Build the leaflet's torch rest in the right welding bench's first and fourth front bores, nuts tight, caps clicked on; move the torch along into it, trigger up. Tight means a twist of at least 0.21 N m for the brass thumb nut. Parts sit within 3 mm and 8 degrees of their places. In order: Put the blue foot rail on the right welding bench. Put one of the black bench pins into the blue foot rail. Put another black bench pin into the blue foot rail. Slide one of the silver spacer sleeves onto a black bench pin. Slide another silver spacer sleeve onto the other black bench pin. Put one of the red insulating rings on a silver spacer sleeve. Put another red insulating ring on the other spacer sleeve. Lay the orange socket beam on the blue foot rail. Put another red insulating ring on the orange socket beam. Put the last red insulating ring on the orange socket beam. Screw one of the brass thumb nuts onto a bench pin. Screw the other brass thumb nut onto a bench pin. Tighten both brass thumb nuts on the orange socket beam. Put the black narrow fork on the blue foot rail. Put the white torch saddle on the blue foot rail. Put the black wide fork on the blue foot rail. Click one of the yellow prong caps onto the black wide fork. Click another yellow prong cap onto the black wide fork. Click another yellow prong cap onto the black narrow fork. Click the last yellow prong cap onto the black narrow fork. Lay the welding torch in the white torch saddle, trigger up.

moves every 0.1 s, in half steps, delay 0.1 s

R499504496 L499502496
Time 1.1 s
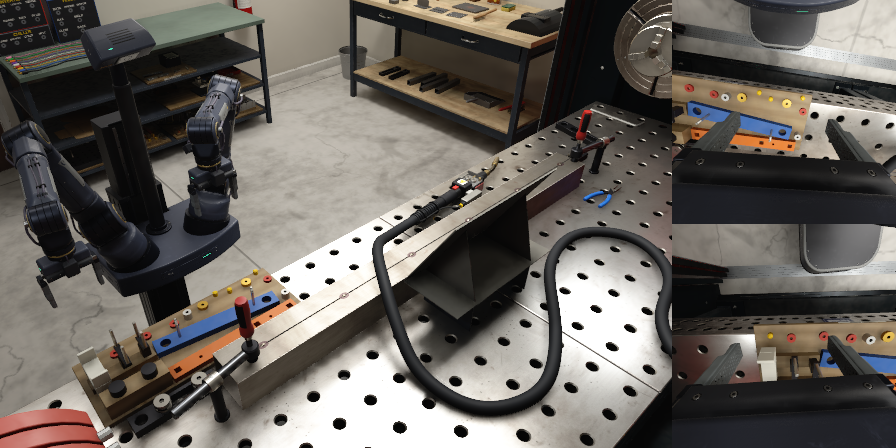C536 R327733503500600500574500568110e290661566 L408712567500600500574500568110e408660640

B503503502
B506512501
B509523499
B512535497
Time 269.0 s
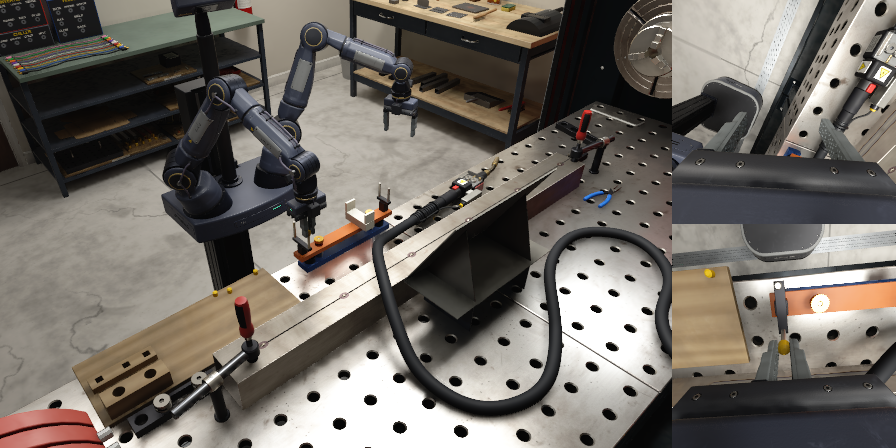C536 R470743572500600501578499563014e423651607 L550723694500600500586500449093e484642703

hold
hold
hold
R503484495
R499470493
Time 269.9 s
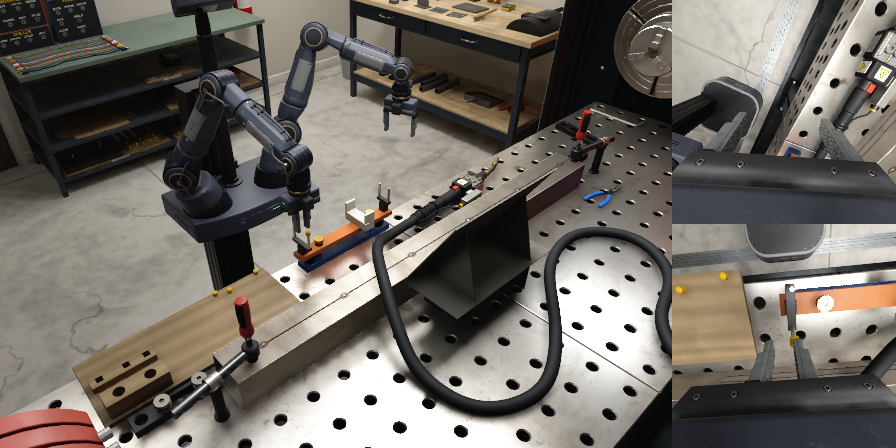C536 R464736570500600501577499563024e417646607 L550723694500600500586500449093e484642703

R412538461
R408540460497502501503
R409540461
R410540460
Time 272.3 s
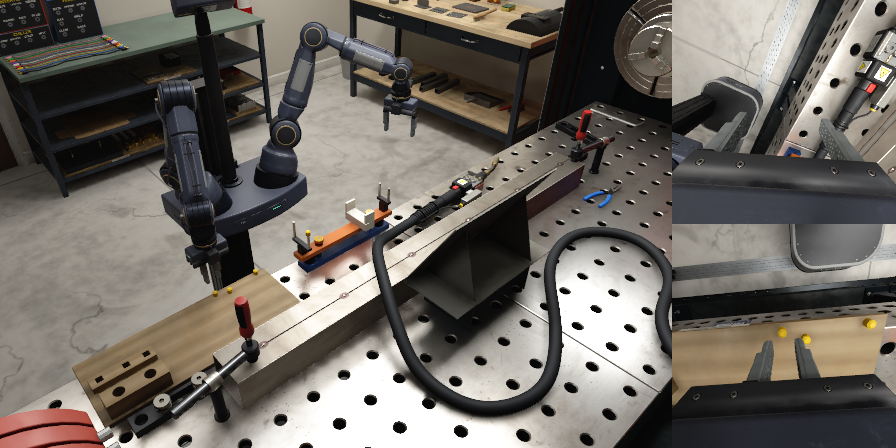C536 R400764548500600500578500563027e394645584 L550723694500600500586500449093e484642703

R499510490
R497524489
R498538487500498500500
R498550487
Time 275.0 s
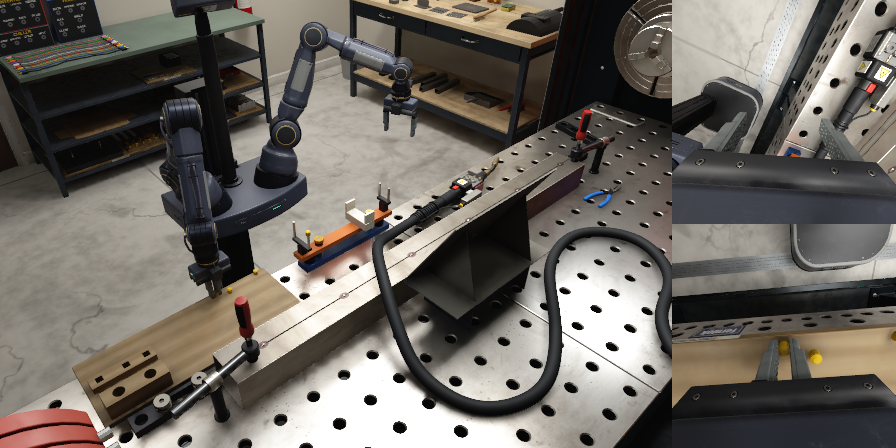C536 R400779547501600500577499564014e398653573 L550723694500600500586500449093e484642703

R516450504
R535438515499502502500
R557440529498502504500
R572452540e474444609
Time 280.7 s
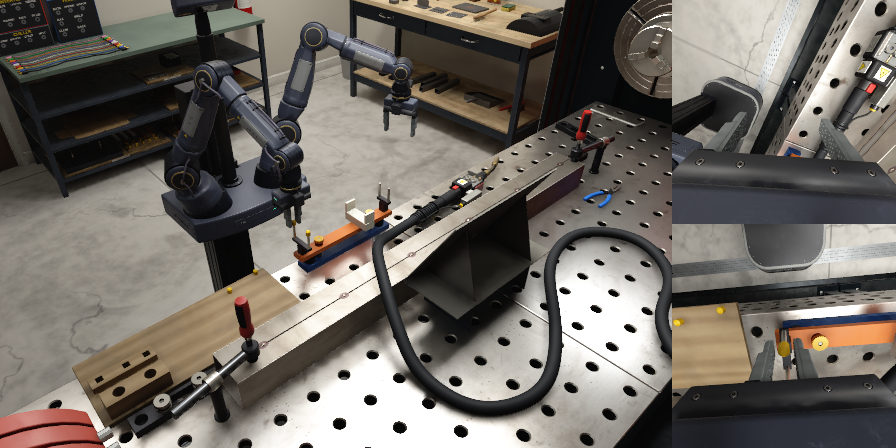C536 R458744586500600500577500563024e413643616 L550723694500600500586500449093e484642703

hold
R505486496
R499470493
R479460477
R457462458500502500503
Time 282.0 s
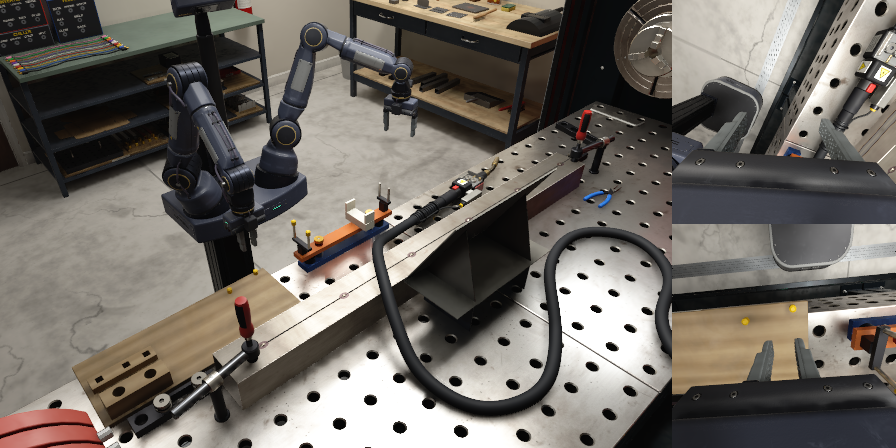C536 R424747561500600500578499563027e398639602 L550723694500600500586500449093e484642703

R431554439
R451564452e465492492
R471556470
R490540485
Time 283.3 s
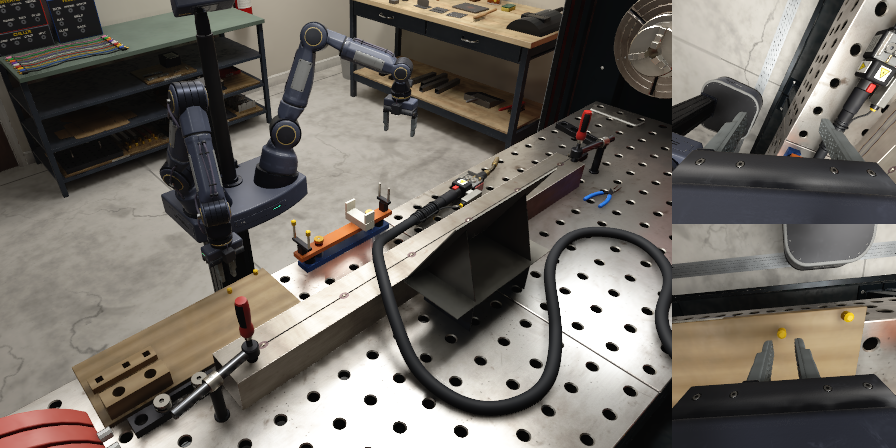C536 R410766551500600500578500563027e401647585 L550723694500600500586500449093e484642703

R500548488
R500542491
R499532493
R499522493
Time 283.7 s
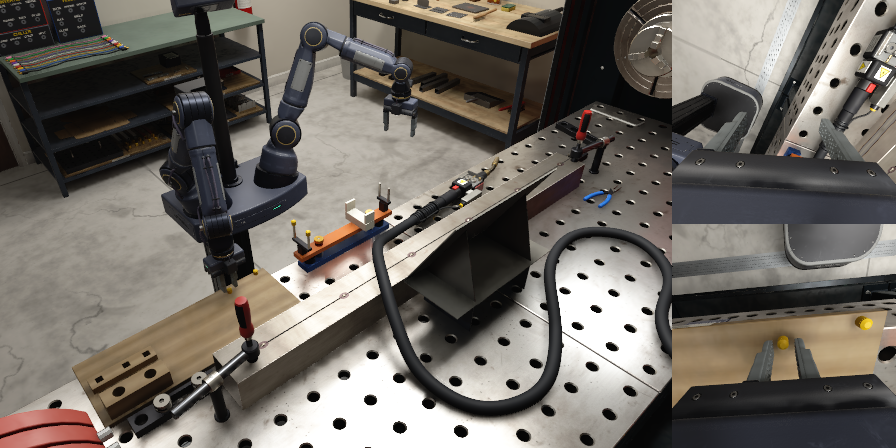C536 R410776550500600500578500563027e405652578 L550723694500600500586500449093e484642703

R499512493
R499506493500500500500
hold
hold
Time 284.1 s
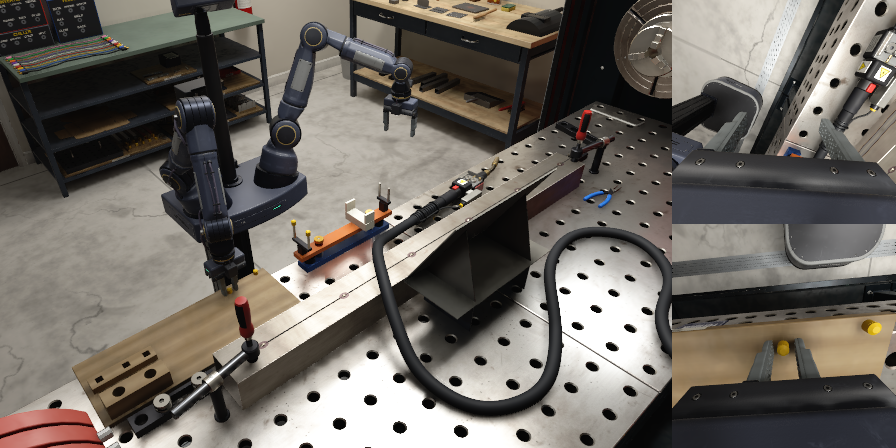C536 R410779550500600500578500563027e406654576 L550723694500600500586500449093e484642703

R501502494500500500474
hold
hold
R500502491499500502500
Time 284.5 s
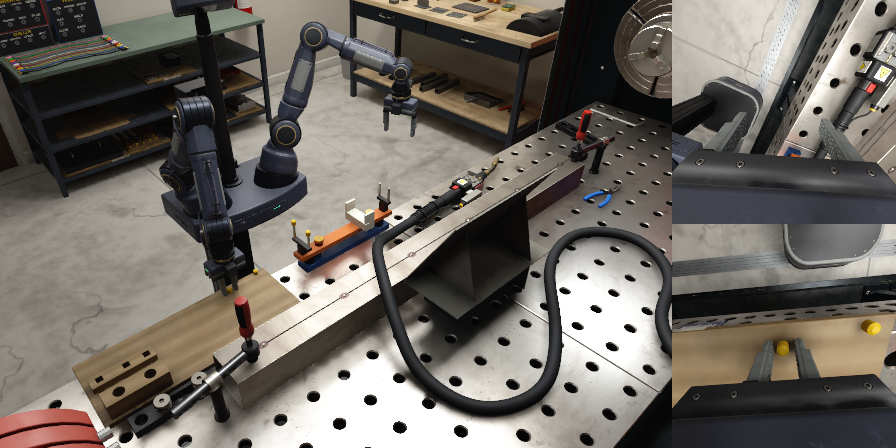C536 R410779550501600500578499563027e406654576 L550723694500600500586500449093e484642703

hold
R499502493
hold
hold
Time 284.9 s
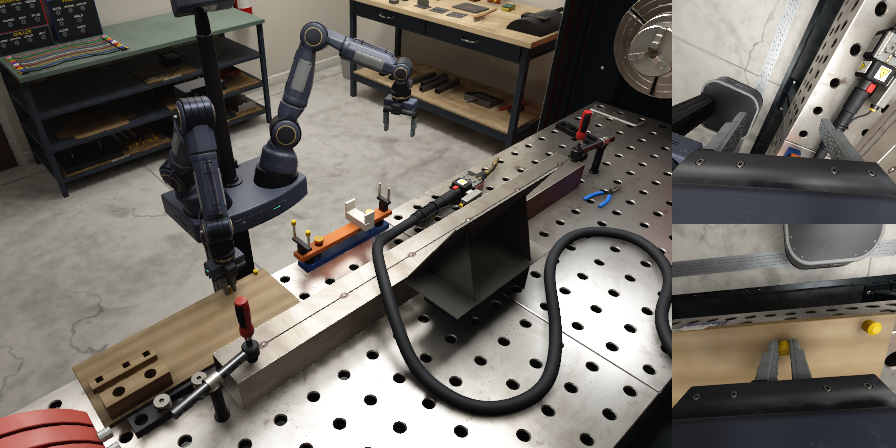C536 R410779550500600500578500563014e406654576 L550723694500600500586500449093e484642703

hold
hold
hold
R499502490
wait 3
R499488493
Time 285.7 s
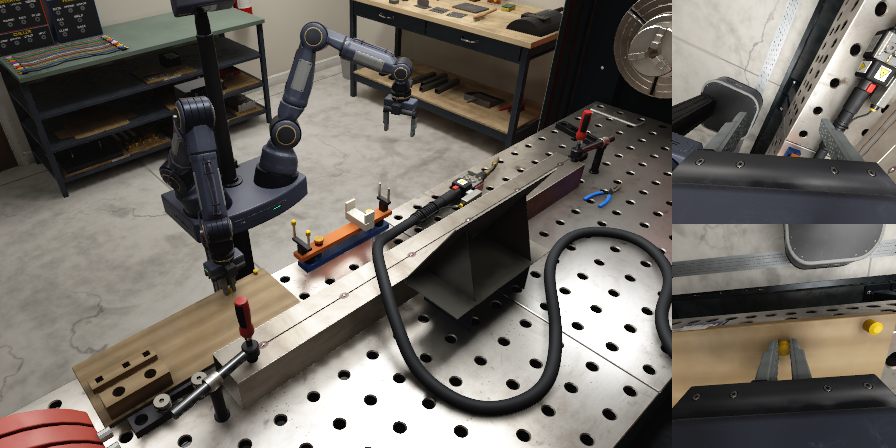C536 R410779550500600500578500563014e406654576 L550723694500600500586500449093e484642703

R502470496
R515454515
R528448536
R543456558
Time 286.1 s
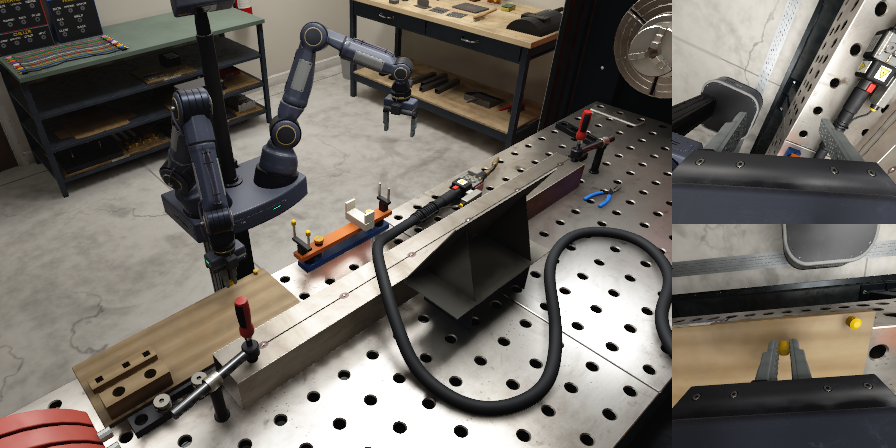C536 R412771553500600500577500563014e404650581 L550723694500600500586500449093e484642703

R552470572
R557474579499500502500e467450619
R557476579
R561476579
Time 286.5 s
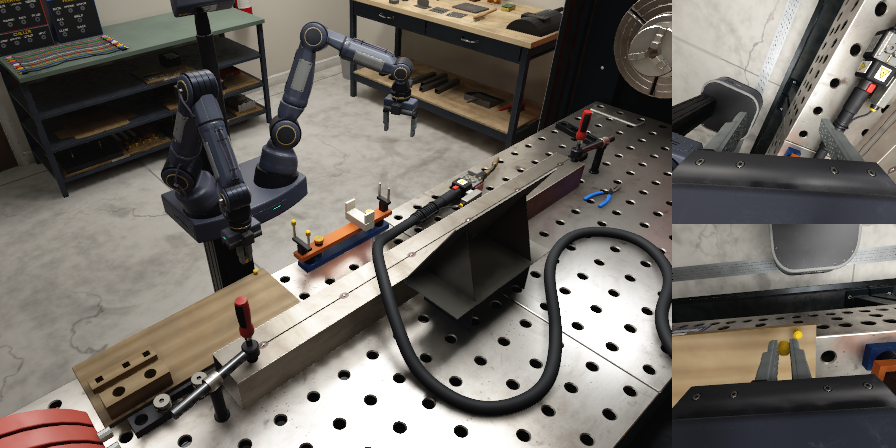C536 R423763571500600500577500563014e406643597 L550723694500600500586500449093e484642703

R565474577
R571474571
R581474565
R587474557
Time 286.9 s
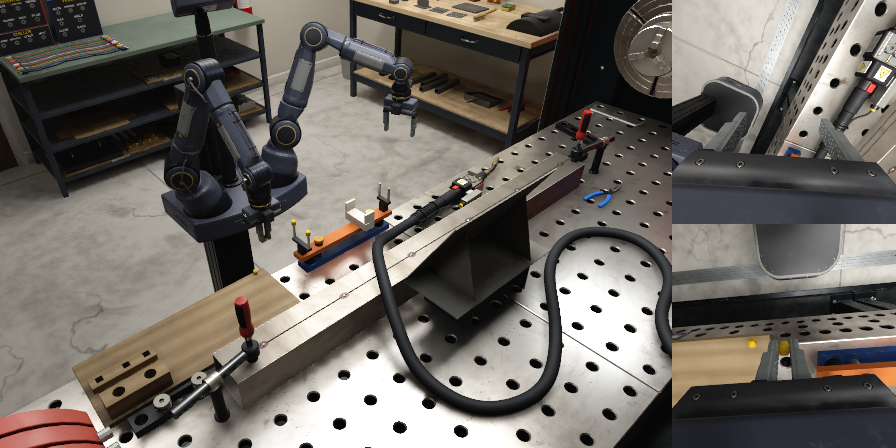C536 R437757588500600500577500563014e407641613 L550723694500600500586500449093e484642703

R594474554
R595474548
R599474543e480496573
R603474536501500498500e487500568
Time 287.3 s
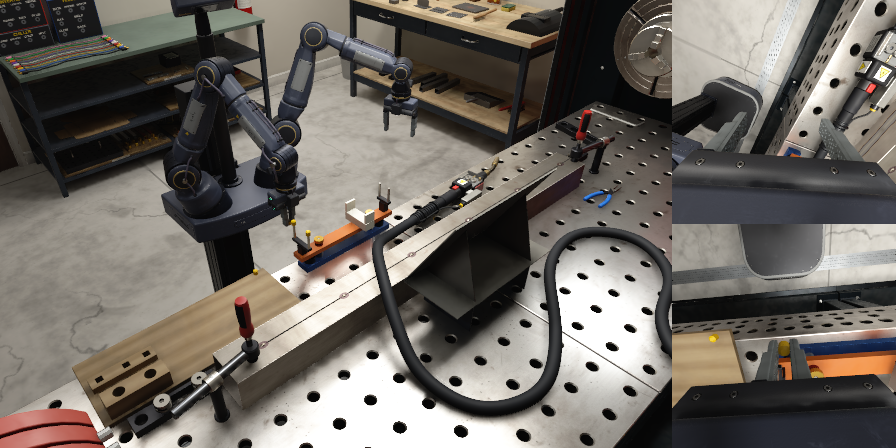C536 R456751600499600500578501563014e413643623 L550723694500600500586500449093e484642703

R601474533
R604474530
R606476527
R607476522
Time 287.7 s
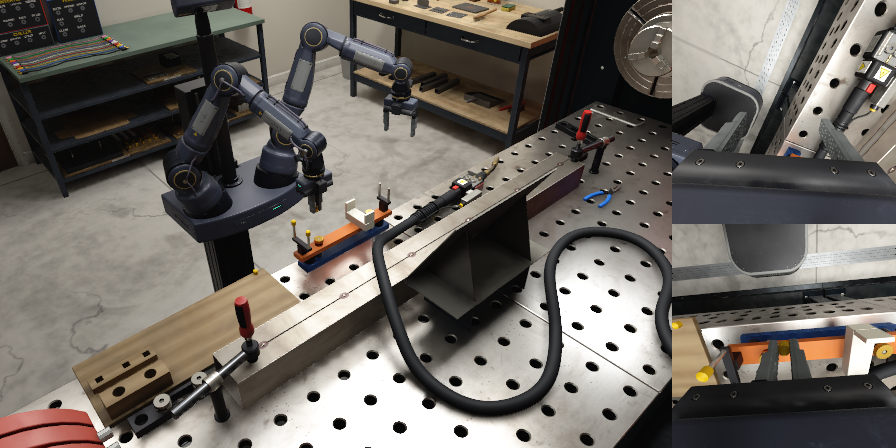C536 R478745607500600500578500563014e422649629 L550723694500600500586500449093e484642703

R607476522
R606476519
R608476516
R601478515
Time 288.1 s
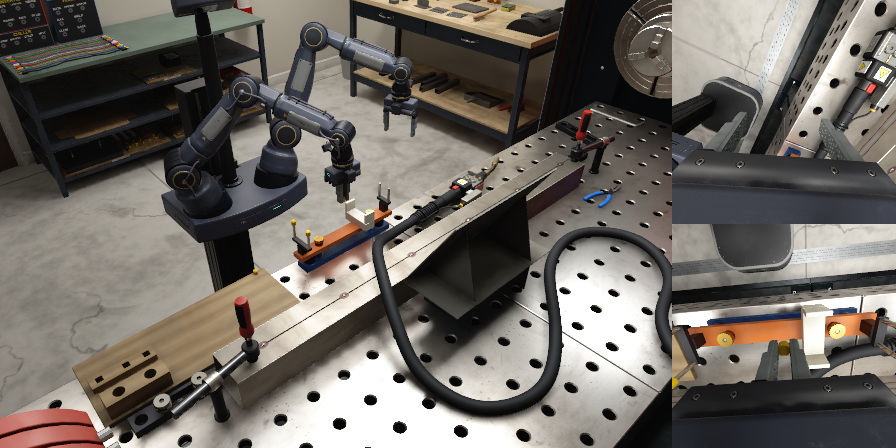C536 R500740612499600500578500563014e434659629 L550723694500600500586500449093e484642703

R594480511
R579482507
R564486503
R541492500
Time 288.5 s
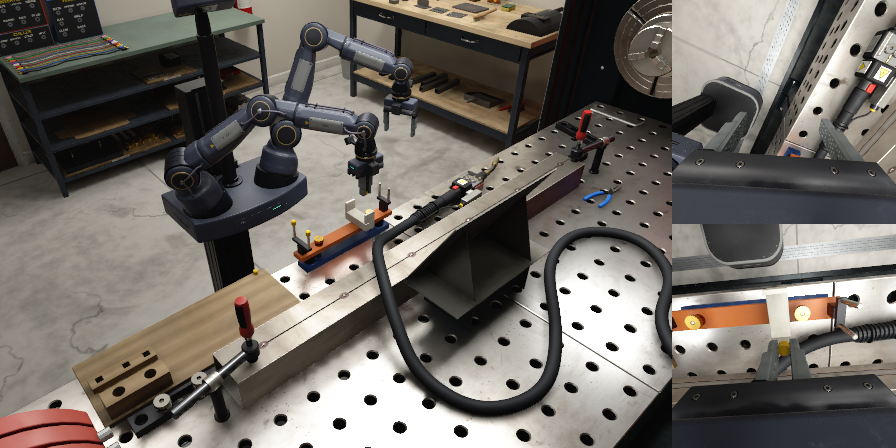C536 R516736615499600500578500563014e446673625 L550723694500600500586500449093e484642703

hold
hold
hold
hold
hold
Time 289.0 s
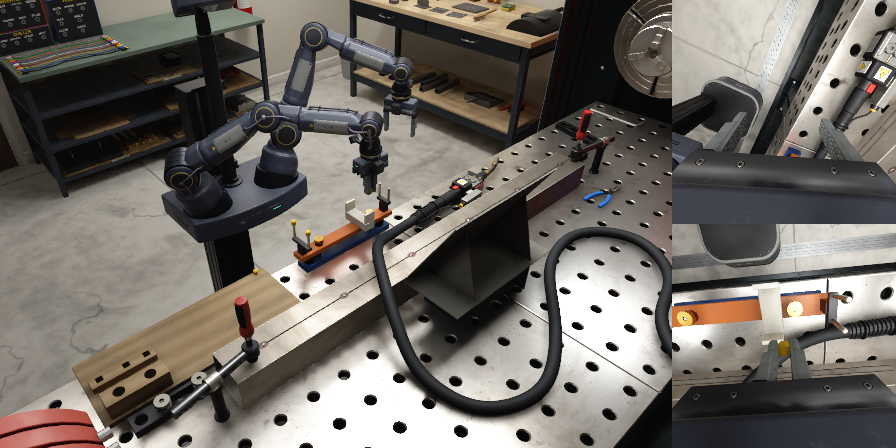C536 R519735615500600500577500563014e448677623 L550723694500600500586500449093e484642703

R510498499
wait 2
R510500499
hold
B500502500
B500510500
B500524501
B500538502
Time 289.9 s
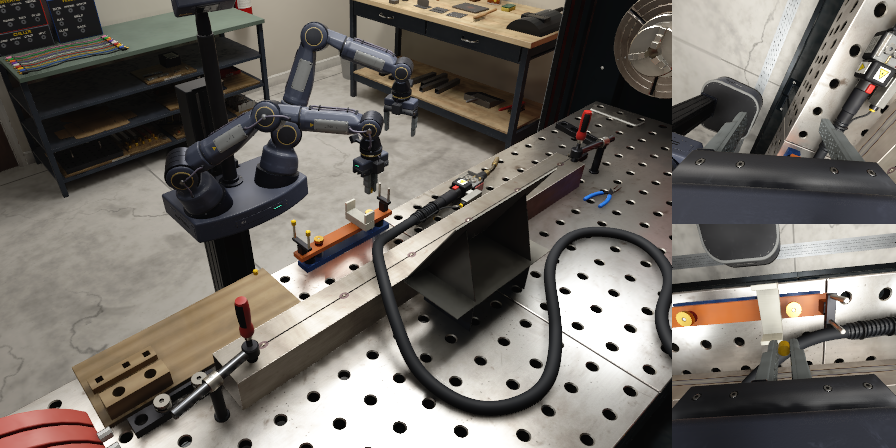C536 R520735616500600500577499563014e449677624 L551723694500600500586500449093e486642704

B501544502
B501540502
B500529501
B500514500
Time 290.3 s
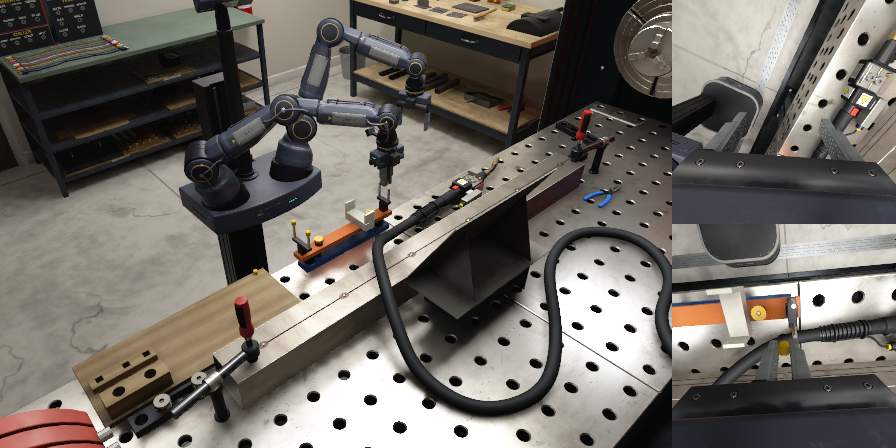C536 R534735628500600500577500564014e463677635 L565724706500600500586500449093e499642715

hold
hold
hold
hold
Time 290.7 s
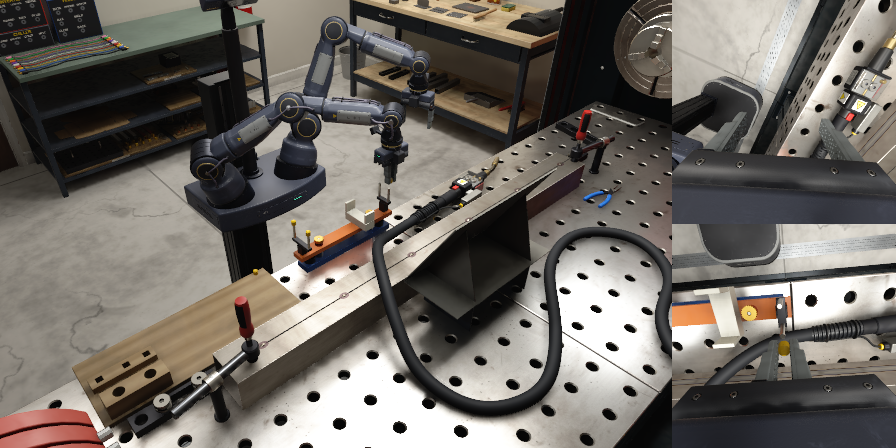C536 R536735630500600500577500564014e465677637 L567723708500600500586500449093e501642717

hold
hold
R505510498 L501502494500500500500
R503522499
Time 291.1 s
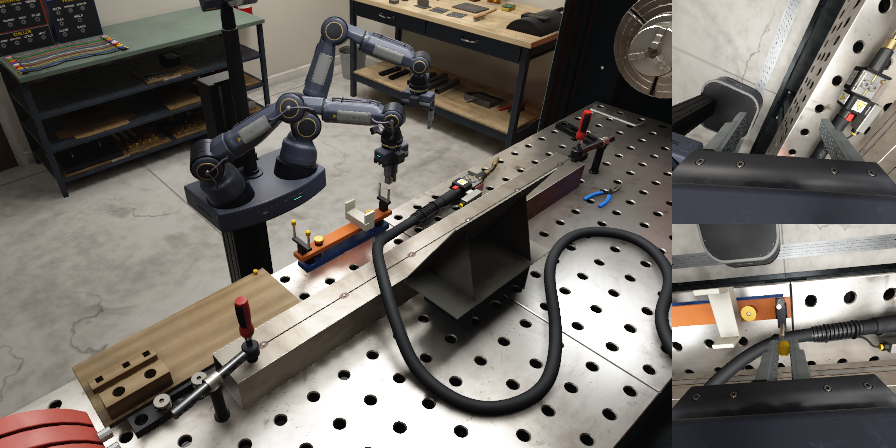C536 R536735630500600500577500564014e466677637 L567723708500600500586500449093e501642717

R504524497
R506522497
R508520498 L504502497
R508516498
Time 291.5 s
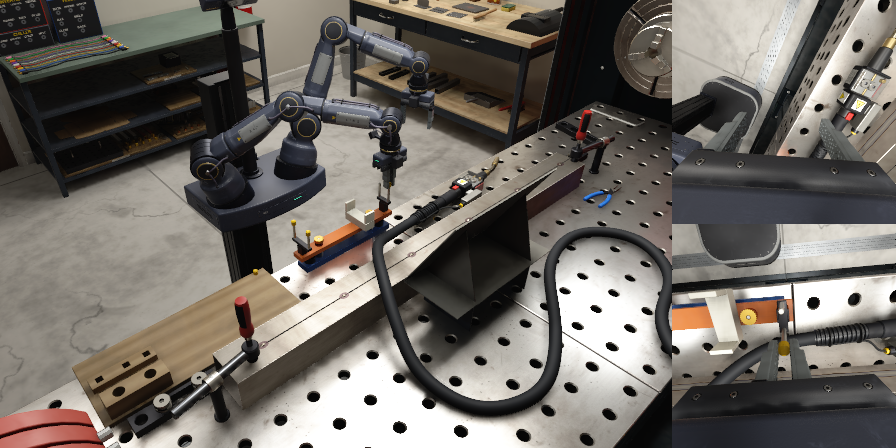C536 R535740630500600500577500564014e465676638 L567723708501600500586499449093e501642717

R508510498
hold
hold
hold
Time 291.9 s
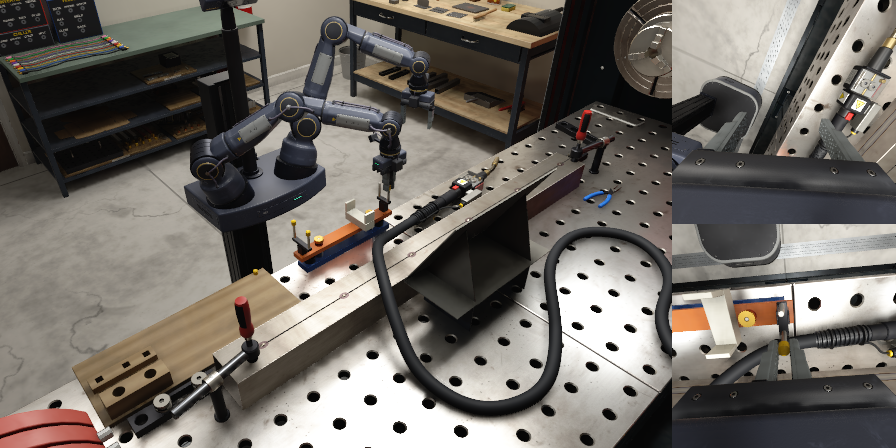C536 R535742630500600500577500564014e465677639 L567723708501600500586499449093e501642717

R508506498
R508512498
R508514498
R508514498
R508510498
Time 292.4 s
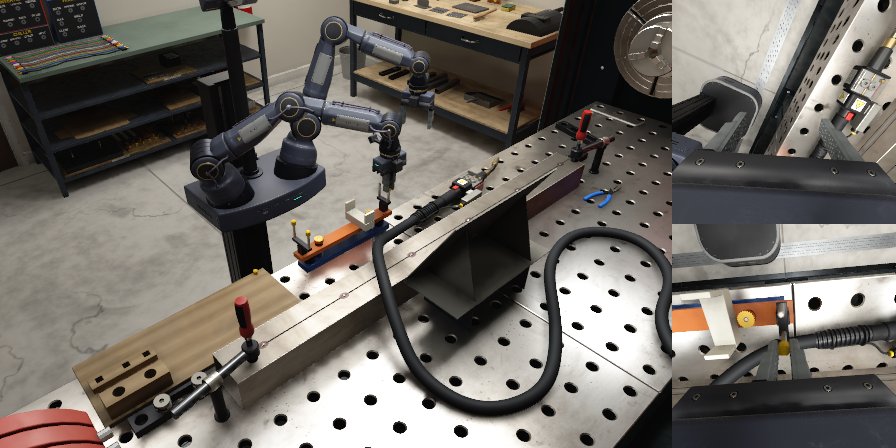C536 R535743630501600500577500564014e465677639 L567723708501600500586499449093e501642717

R507502499
R507496499
R508490498
R508490498
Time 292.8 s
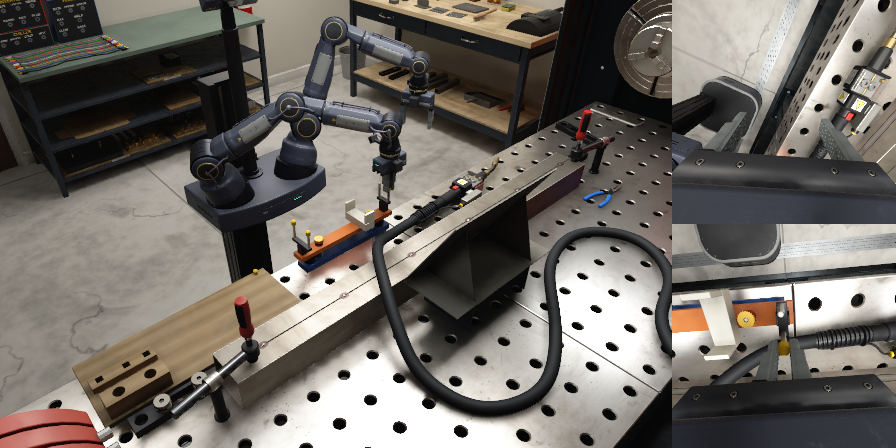C536 R535743630500600500577500564014e465677639 L567723708500600500586499449093e501642717

hold
hold
R508504498
R508510498500500500510
R508508498
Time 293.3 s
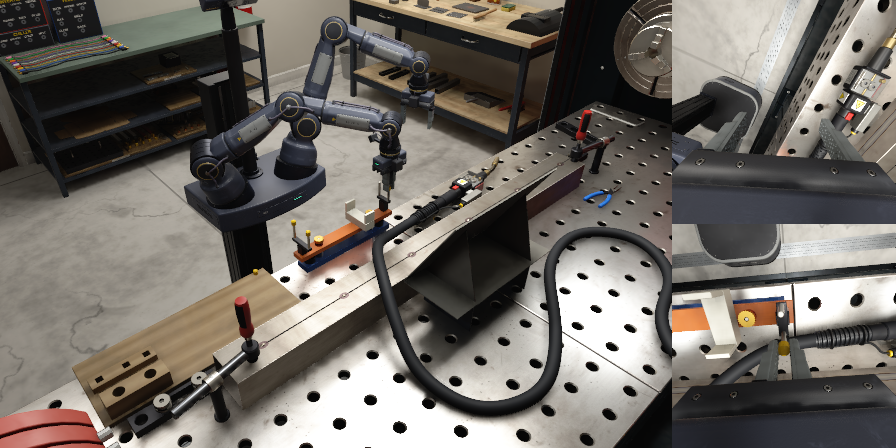C536 R535743630500600500577500564014e465677639 L567723708501600500586499449093e501642717

hold
hold
R508504498
hold
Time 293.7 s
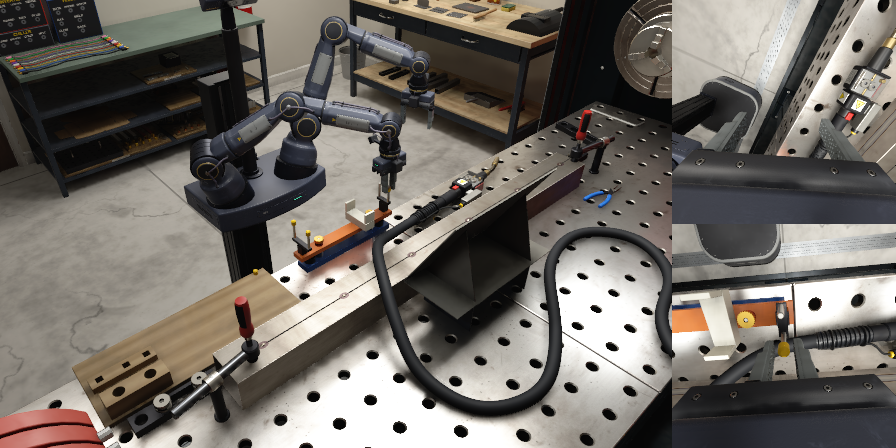C536 R535744630500600500577500564024e465677639 L567723708501600500586499449093e501642717

hold
hold
R508486498
R505470496
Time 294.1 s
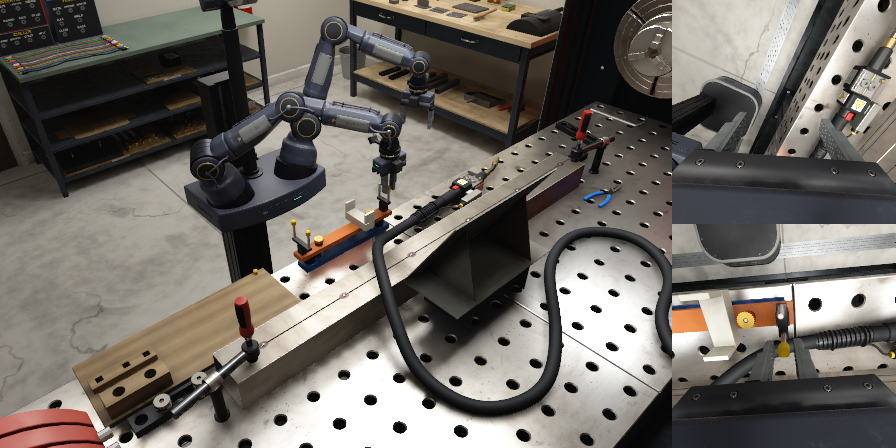C536 R535744630500600500577500564024e465677639 L567723708500600500586499449093e501642717

R483454490
R459450484
R431470475
R412498469e394390551
